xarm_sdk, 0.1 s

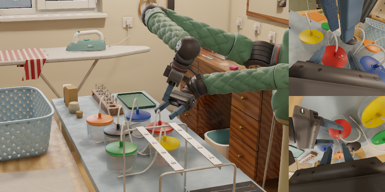R 722 -449 196, 3 -39 -92, 96 27 -8, 32. L 715 -457 124, 84 -38 -38, -41 -91 0, 72. Camera 2327 248 724, -86 -42 -29, -44 90 0
right.set_servo_cartesian([722.2, -449.1, 196.2, -174.7, 22.5, 107.8])
right.set_gripper_position(247)
left.set_servo_cartesian([714.8, -457.1, 123.9, 179.5, -67.6, -23.5])
left.set_gripper_position(556)

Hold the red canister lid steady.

right.set_servo_cartesian([735.3, -439.1, 172.8, -176.0, 25.2, 99.2])
left.set_servo_cartesian([719.7, -458.4, 120.9, 179.3, -67.6, -23.3])
